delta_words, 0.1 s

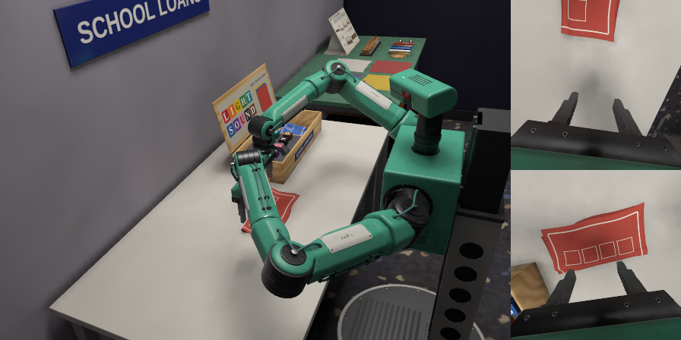R -21 820 1285, 0 100 0, -42 0 -91, 70. L -61 807 1035, 0 100 -1, 91 0 -42, 60. Base. Camera 961, -4 52 86, 100 7 0

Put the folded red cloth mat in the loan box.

R right 3 down 19 near 3 ccw 1 L right 0 B500500500
